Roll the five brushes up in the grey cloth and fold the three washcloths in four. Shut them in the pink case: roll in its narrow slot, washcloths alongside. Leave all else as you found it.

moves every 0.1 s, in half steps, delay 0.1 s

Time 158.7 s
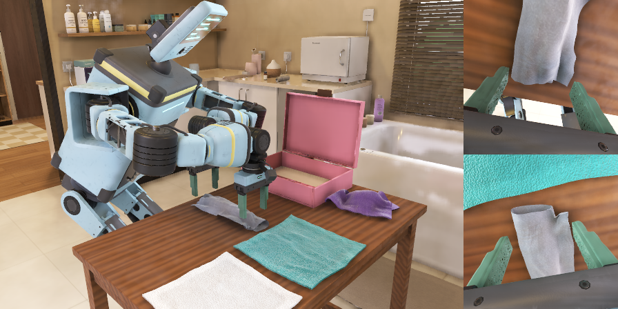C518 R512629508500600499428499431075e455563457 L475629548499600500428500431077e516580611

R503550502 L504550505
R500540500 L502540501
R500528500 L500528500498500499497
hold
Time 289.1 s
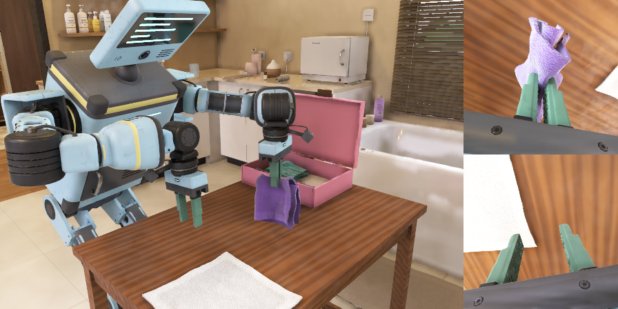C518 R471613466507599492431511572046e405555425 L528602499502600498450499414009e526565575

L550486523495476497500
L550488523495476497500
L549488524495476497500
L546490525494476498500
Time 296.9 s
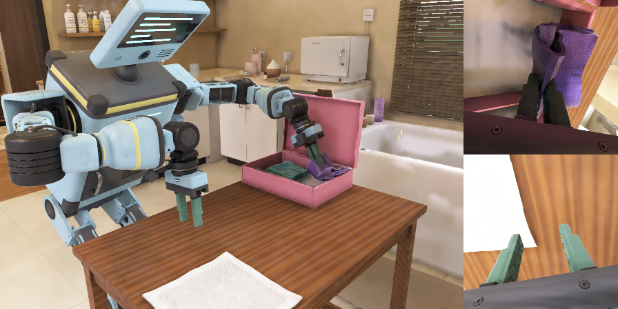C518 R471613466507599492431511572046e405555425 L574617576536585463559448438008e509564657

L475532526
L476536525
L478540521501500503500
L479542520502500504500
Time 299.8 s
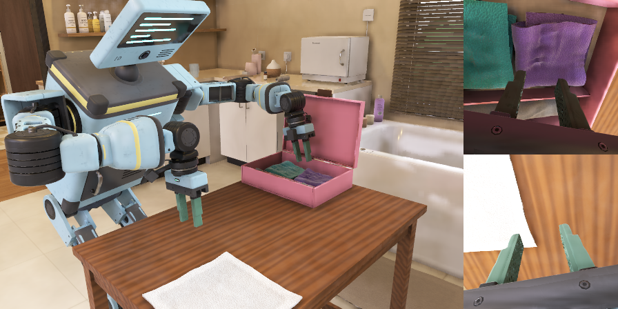C518 R471613466507599492431511572046e405555425 L563615584517597482558475422037e509563657

L491460450518530510500
L487466445516530511503
L488474443515526510500
L489482446514522507500
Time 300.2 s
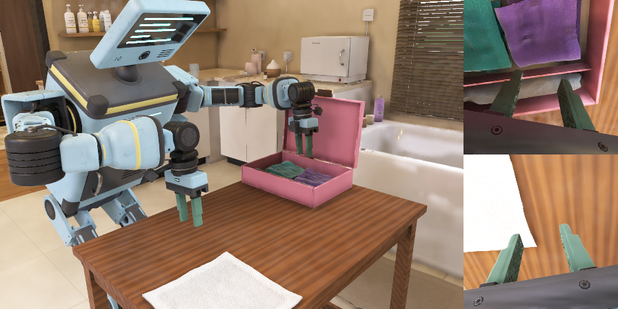C518 R471613466507599492431511572046e405555425 L561606574506600492541491409044e519567643

L489490456511518505500
L491494467507514505500
L495498482503508502500
hold
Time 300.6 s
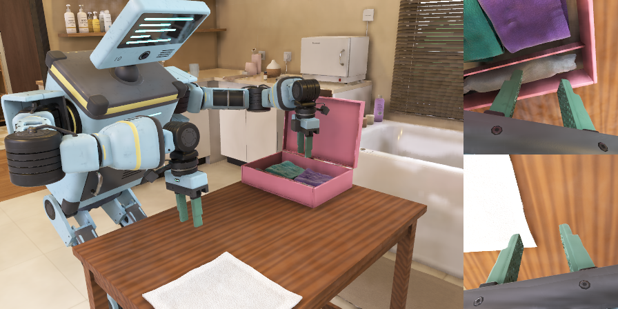C518 R471613466507599492431511572046e405555425 L558603564500600500528500404044e524568631

hold
L500500500
L499500497
R501500498 L494500491500508500500
R503498495 L488500482500518500500
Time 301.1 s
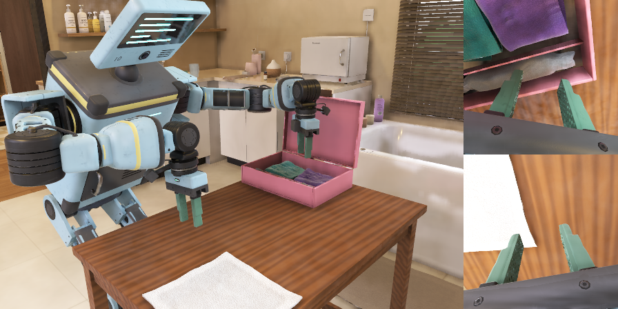C518 R471613466507599492431511572046e405555425 L558603563500600500526500404044e525568630

R505498493 L481500472500528500500
R505498493 L475500466500534500500
R504498491 L473500462500538500500
R504496491 L473500462500538500500
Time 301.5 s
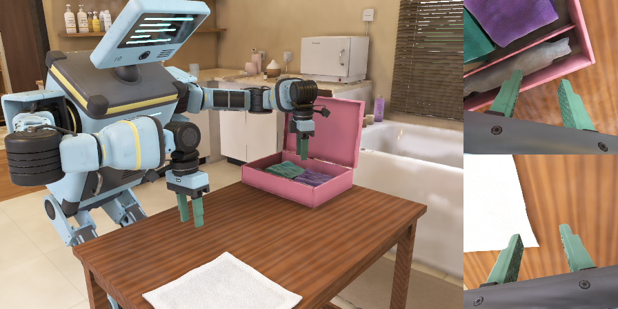C518 R472613465507599492431511572046e405555425 L554603558500600500508500400044e526569626

R506496492 L475500463500538500500
R506496492 L475500463500538500500e507488476
R506498492 L473500462500538500500e508478478
R506498492 L473500465499538502500
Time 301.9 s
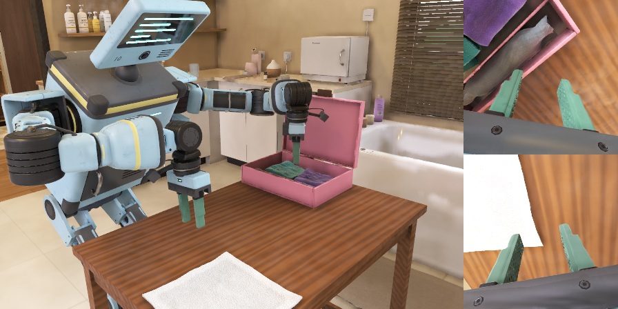C518 R473612463507599492431511572046e405554425 L549603549501600501479501402044e527569620

R505498493 L473502465501538503500
R506496492 L473502465502538501500
R506498492 L472500463500538500500
R506498492 L472500463500538500500
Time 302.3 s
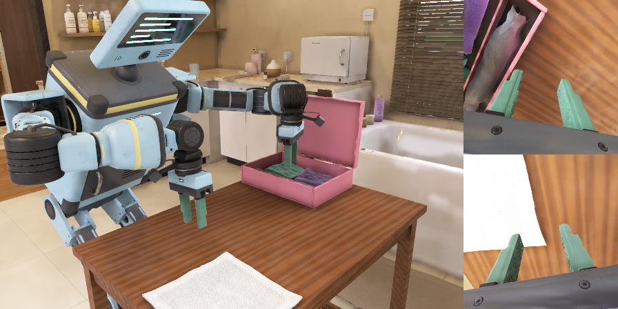C518 R474611462507599492431511572046e405554425 L543604541500600501452501412044e529568614

R505496493 L473500465500538500500e504492469
R506496492 L473500465500538500500e505480472
R506496492 L473500465499538502500e504482473
R505498493500498500500 L472500463499538502500
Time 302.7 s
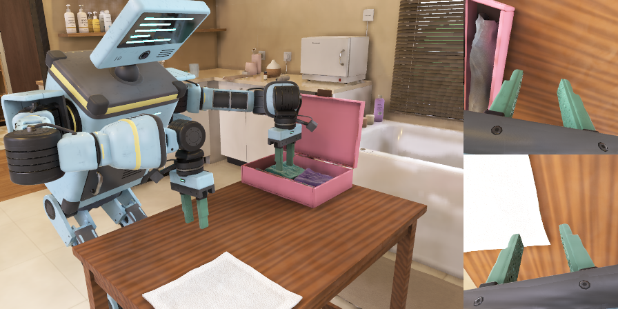C518 R476611460507599492431511572046e405554425 L537603534500600501429501429044e530566608

R505498493502494501500 L472500466500538500500
R506498492503492502500 L472502466500538500500
R506498492501492503500 L473502465500538500500
R505498493501492503500 L473504465500536500500
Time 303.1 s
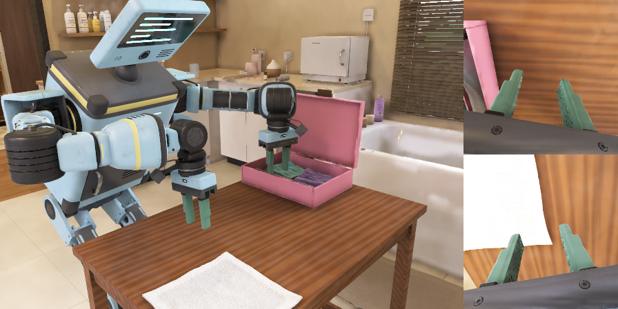C518 R477610458507600494429509569046e405554425 L531604526500600501412500453044e530565601

R503496492503492502500 L472504466500538500500
R504496491503492502500 L471504465499538502500
R504498491501492503500 L471504465499538502500
R505498493501492503500 L472506466500538500500
